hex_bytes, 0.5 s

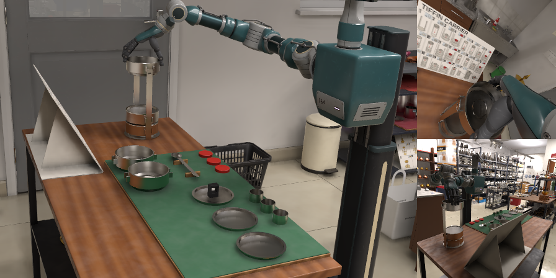R -215 452 2026, -6 100 -1, -100 -6 -4, 96, tips 15 -20 119, 21 113 120, 4 114 121, -13 111 120, -28 105 102. Base. Camera 737, 2 34 94, 100 -5 0

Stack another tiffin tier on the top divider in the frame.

7FD7D0BB88008008000007FA7EE7F1800800800800800800800800800800800800800800800
